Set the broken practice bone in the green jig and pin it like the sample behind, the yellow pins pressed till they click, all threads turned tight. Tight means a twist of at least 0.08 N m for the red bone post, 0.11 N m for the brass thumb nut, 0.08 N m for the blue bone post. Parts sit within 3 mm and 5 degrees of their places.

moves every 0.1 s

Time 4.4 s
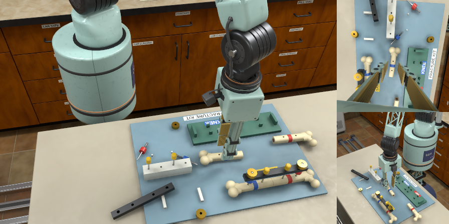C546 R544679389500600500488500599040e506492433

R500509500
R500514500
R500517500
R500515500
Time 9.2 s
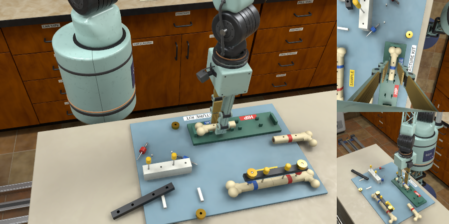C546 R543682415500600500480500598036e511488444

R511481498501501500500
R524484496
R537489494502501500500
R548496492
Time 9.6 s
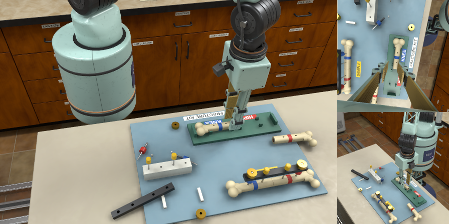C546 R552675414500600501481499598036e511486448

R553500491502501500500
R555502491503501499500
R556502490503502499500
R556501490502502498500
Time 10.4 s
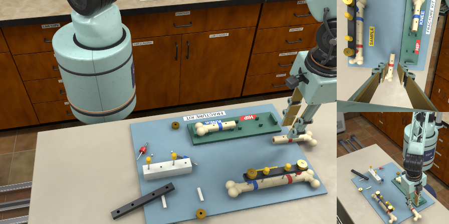C546 R597677406498600508485492599036e533503444

R511506498
R503503500
hold
R500500500
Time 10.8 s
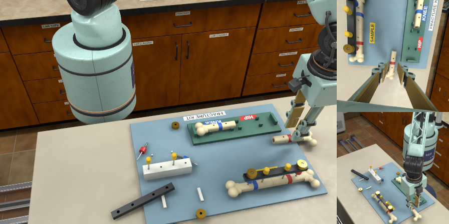C546 R598678406500600508485492599036e535505443

hold
R500501500500500500504
R499504500497500500500
R500509501495500500500
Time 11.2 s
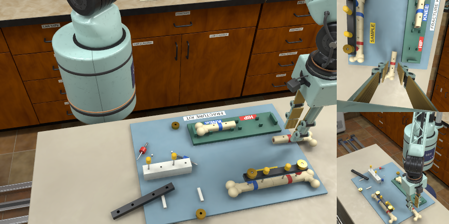C546 R598680406500600506485495599040e535505444

R500515503494501500500
R500519501495501500500
R500517501497500500500
R500511500
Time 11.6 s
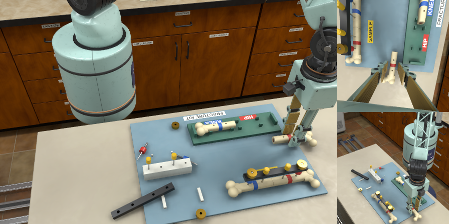C546 R598686406500600500486500599040e538507445

R499506500
hold
hold
R500499500500500500472
R500500500
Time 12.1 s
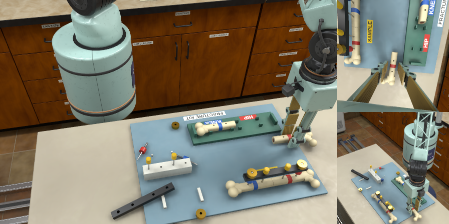C546 R598687406500600500486500599040e539508444

hold
hold
hold
hold
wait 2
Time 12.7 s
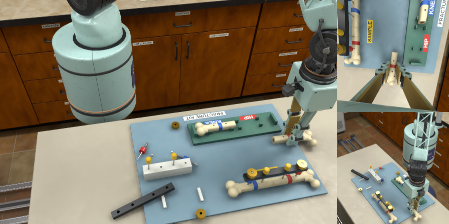C546 R598687406500600500486500599021e539508444

R500495500
R499490501
R493482504
R486478507500499500500
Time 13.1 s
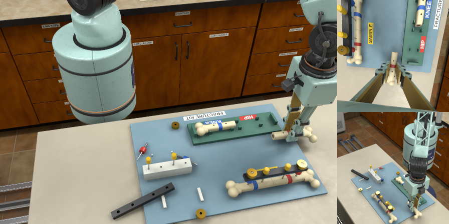C546 R596682407501600500486500599021e537505446

R475478512500498500500
R465482517501498501500
R458490521501498501500
R455496522501497502500
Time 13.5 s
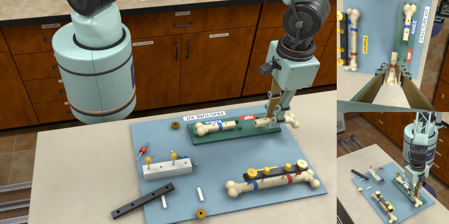C546 R581676415502600499482501598021e526494451

R461502519
R470505515501498502500
R483505508501499502500
R492504503
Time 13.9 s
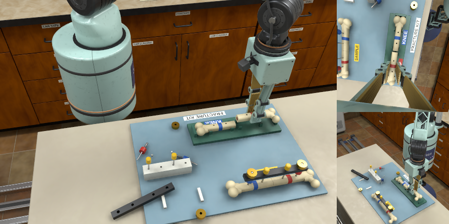C546 R570677420501600499480501598021e521490454

R498503501
hold
R500500500
hold
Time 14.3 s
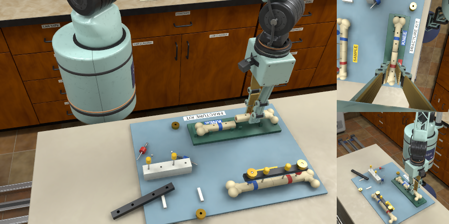C546 R570678421500600500480500598021e522491453

R500500500
R500502500
R500504500
R500507500
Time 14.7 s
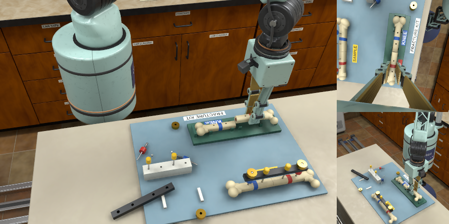C546 R570679420500600500480500598021e522491453

R500509500
R500510500
R500509500
R500507500
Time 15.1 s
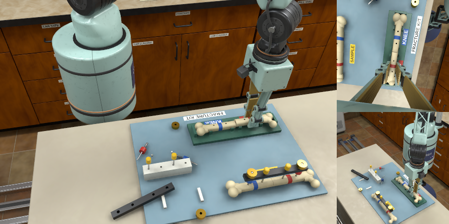C546 R570683420500600500480500598021e525494451

R500505500500500500515
hold
hold
R500500500
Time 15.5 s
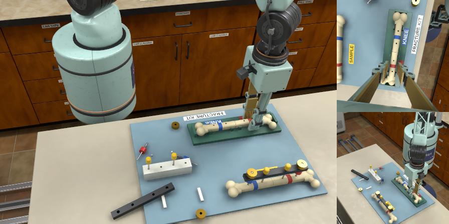C546 R570684420500600500480500598036e526494451

hold
hold
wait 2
R500496500
R500490500500500500497
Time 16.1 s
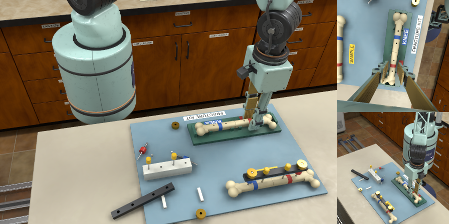C546 R570684420500600500480500598036e525494451

R501482498500498500500
R502477496499494501495
R504475490499486504500
R508476483498478507497
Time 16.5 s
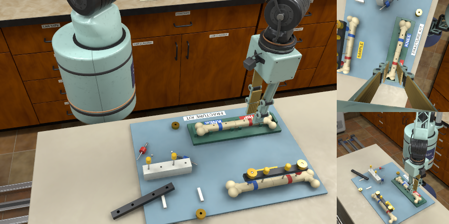C546 R571674419498600499470501595031e521489454

R511481475496470509500
R513484472494464510500
R512486473492464509500
R511489476492467507500
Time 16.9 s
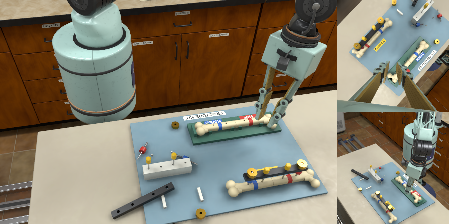C546 R575667408488599489429500571028e523490456

R507492483493476505500
R505495489494485503500
R503498495496492501500
hold
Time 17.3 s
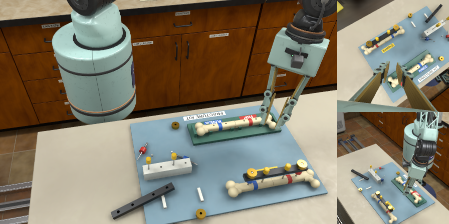C546 R578664402488597479413500550028e524490458

hold
hold
B494500500
B482500500
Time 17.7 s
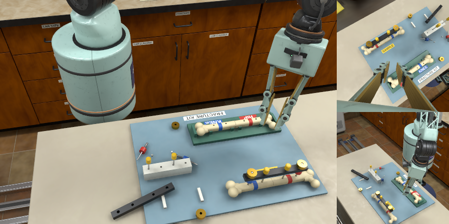C546 R577664402488597478413500550028e524490458

B469499500
B458499499
B450499499
R499499500 B444499499
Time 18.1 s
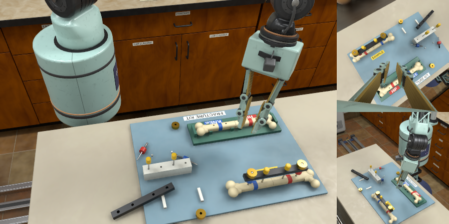C546 R561664399487597478413500550028e508490455

B440499500
B439499500
B441499500
B447499499
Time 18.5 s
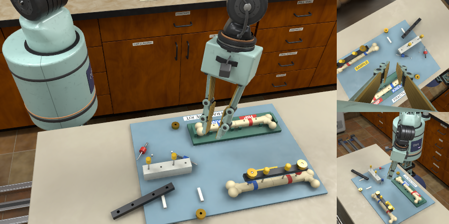C546 R535664394488597479413500550028e482490450

B455499499
B464499499
B476499500
B488500500
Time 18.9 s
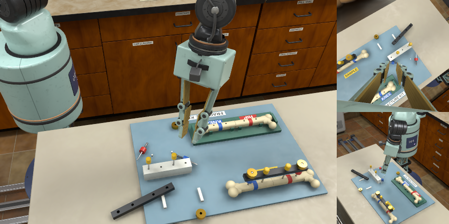C546 R518664390488597479413501550028e466490446

hold
hold
hold
hold
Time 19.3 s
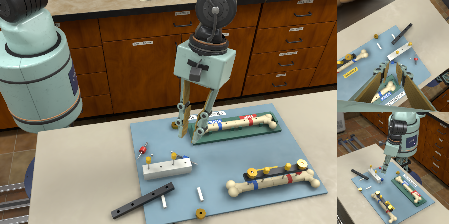C546 R519664390488597479414500550028e466490446

hold
hold
R500504501
R501508501
R502516502
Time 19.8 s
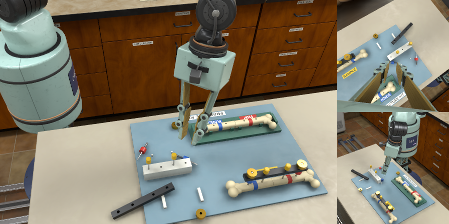C546 R519667390488597479414500550028e467491446

R502521503
R502525503
R502524503500499500500
R502518503
